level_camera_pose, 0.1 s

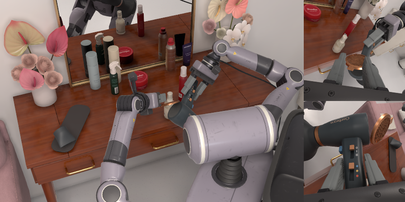R 129 1061 1198, -56 70 -44, -77 -64 -5, 42. L 5 994 1101, 43 53 73, 89 -35 -28, 36. Camera 1242, -1 68 74, 100 1 0
R532765550444570456423436495042 L501749525543553573589465472036

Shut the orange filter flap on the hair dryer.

R532765549445570455423436495033 L501748525
